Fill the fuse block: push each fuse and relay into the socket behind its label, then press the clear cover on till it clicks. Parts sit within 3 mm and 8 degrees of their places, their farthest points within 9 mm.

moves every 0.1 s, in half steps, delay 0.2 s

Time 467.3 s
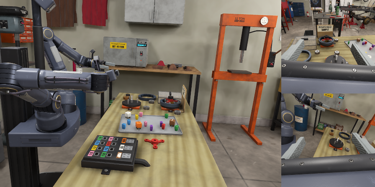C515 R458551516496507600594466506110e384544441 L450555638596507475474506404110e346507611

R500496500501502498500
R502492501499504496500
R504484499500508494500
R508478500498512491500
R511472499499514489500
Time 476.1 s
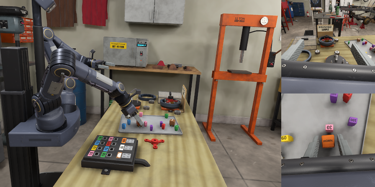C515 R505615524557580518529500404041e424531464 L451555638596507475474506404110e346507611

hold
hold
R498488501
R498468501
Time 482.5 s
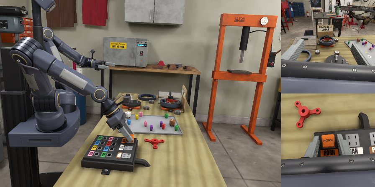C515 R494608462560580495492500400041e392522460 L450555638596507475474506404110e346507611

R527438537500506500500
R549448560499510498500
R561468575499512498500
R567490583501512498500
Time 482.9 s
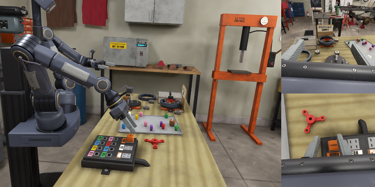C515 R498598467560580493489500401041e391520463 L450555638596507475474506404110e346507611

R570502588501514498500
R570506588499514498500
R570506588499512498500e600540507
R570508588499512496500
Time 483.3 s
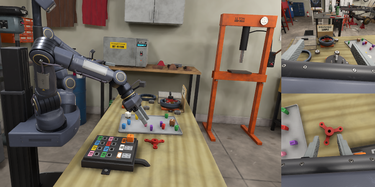C515 R510596481560579488481500402041e406521465 L450555638596507475474506404110e346507611

R569510585501514496500
R568508587501514496500
R568508587499512498500
R568510587499512498500
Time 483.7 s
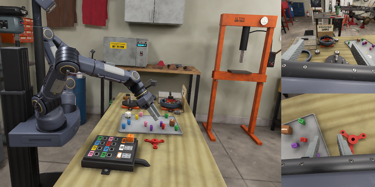C515 R527599501560578482471500404041e427530469 L451555638596507475474506404110e346507611

R569512585499512498500
R566514580499512496500
R562520579499512496500
R548524562499510498500
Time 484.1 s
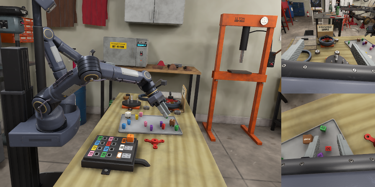C515 R541601518559577476462500407041e445538482 L451555638596507475474506404110e346507611

R531528543
R515520519501502498500
hold
R500500500
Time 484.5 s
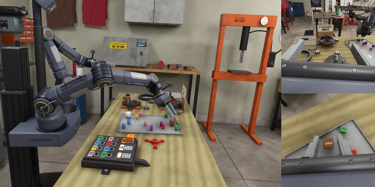C515 R550607530558576472457499410041e457547496 L451556639596507475474506404110e346507610

hold
hold
R496506499500496500500
R495518496500488500500
R495528494500488500500
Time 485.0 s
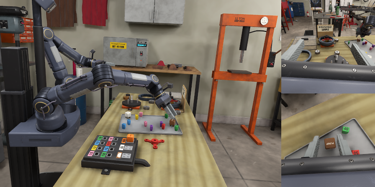C515 R551607530559576472457500410041e457548497 L451555638596507475474506404110e346507611

R497530495
R498526499
R498518499
R498508499
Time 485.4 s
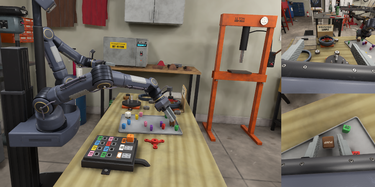C515 R550612529560576475462500407041e457549494 L450555638596507475474506404110e346507611

hold
hold
R499498502500500500460
hold
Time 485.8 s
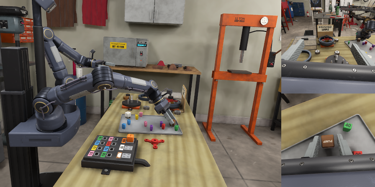C515 R550615529560576475463500407041e458550494 L451555638596507475474506404110e346507611

hold
R498498499
hold
R498486499
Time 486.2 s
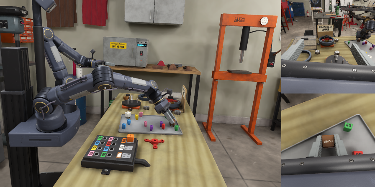C515 R550615530560576475463500407027e458550494 L451555638596507475474506404110e346507611

R498466499
R487450481500498500500
R472446454500496500500e466466452
R457456427500494500500e450462429
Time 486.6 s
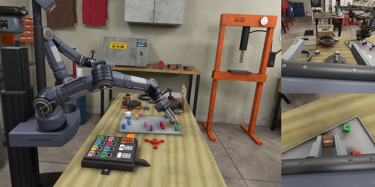C515 R551612529560576475462500407027e457549494 L451555638596507475474506404110e346507611

R448472416500492500500
R442484408500492500500
R441490405500492500500
R441492405500492500500
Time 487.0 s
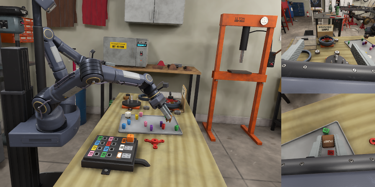C515 R542603514562576478467500406027e447541482 L450555638596507475474506404110e346507611

R443494406500492500500
R442496408499492502500
R441494405499492502500
R441494405500492500500e415474464
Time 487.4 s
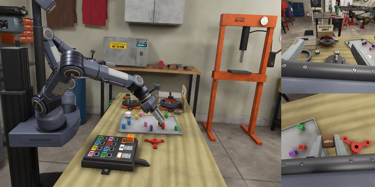C515 R530602495563576482473500404027e431533469 L451555638596507475474506404110e346507611

R441494403500492500500
R441494405500492500500
R441494405500490500500
R441494405500490500500
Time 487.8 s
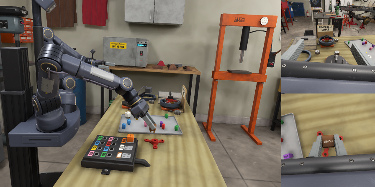C515 R518601475563576486478500402027e414527462 L451555638596507475474506404110e346507611

R441494403500492500500
R441496403500492500500e428514468
R441496403500492500500e429528458
R441502405500492500500
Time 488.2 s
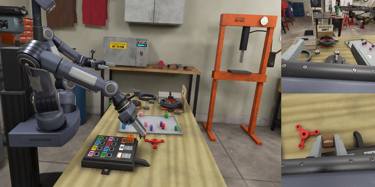C515 R506600456564576490484500401027e398525459 L450555638596507475474506404110e346507611

R444506408500492500500
R455516428498492501500
R471520452
R484520476
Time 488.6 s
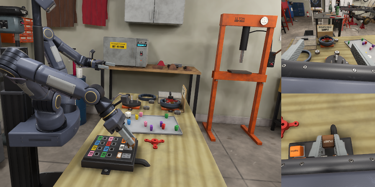C515 R495601437565576494490501400027e384532450 L450555638596507475474506404110e346507611

R494510492500500500500
hold
hold
hold
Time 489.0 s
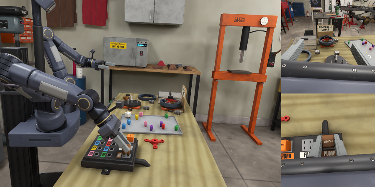C515 R492605432565576495492500400027e380536446 L450555638596507475474506404110e346507611

hold
hold
R499496502
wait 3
R499502502
R498506501
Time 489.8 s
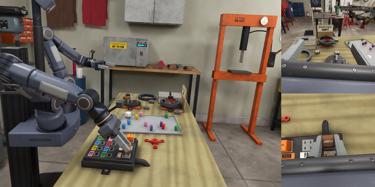C515 R492604433565576495492500400027e380536446 L450555638596507475474506404110e346507611

R498510501
R498512501
R499514502
R499516502
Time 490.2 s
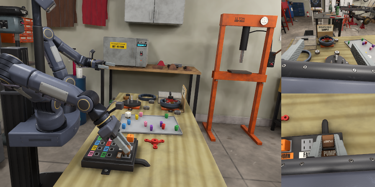C515 R492606432565576495492500400027e380537446 L450555638596507475474506404110e346507611

hold
R498514501
hold
hold
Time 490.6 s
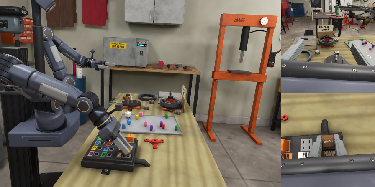C515 R492607432565575494492499400027e380537446 L450555638596507475474506404110e346507611

R498520501
R498528501
R498536501
R498542501
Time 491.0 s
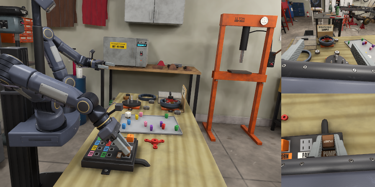C515 R492607432566575494492499400027e380537446 L450555638596507475474506404110e346507611

R498542501
hold
hold
hold
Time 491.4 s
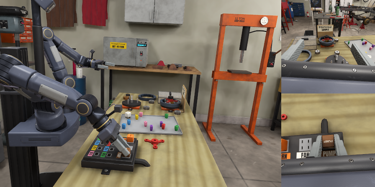C515 R492608433567574493492499400027e381538445 L450555639596507475474506404110e346507611

R498524501
R498514501
R498506501
R497500503
R499498504
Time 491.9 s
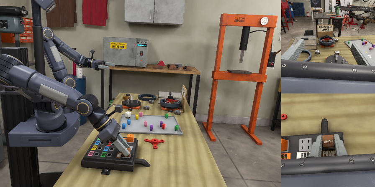C515 R492608432566575494492499400027e381538445 L450555638596507475474506404110e346507611

hold
hold
R497498503502500501514
hold
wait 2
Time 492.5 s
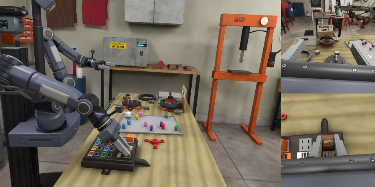C515 R492608432565576494492500400027e381538445 L450555638596507475474506404110e346507611

hold
hold
R500496500
R499478502
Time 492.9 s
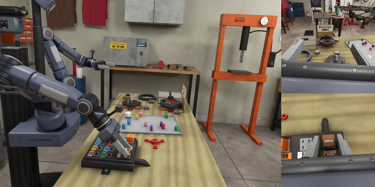C515 R492608433565576495492500400041e380538445 L450555638596507475474506404110e346507611

R500460506
R498444529498504501500
R498440556499510502500
R497452587499514502500
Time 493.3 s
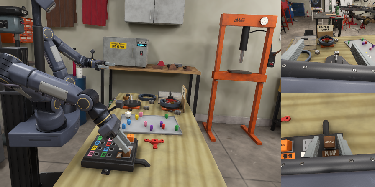C515 R492603433565576495491501400041e380537446 L450555638596507475474506404110e346507611

R497474601499516502500
R495494609499516502500
R496502611502516501500
R494506611502516501500
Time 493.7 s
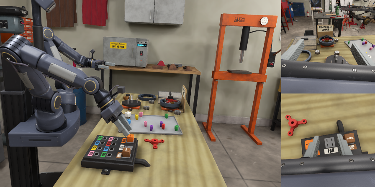C515 R491595448563577489483500402041e382521461 L450555638596507475474506404110e346507611

R496506611501516502500
R495508609501516502500
R495508607502516501500
R495506609502516501500
